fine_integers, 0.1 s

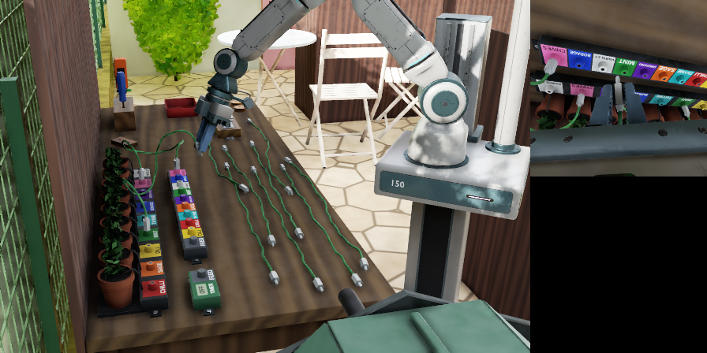R 317 -553 143, 35 -23 -91, 54 84 0, 15. Base. Camera 1598 255 699, -83 -40 -39, -44 90 0
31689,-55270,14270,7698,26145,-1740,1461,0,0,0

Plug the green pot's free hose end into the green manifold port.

35271,-55104,13960,9079,24034,-2817,0,-2,-2,0
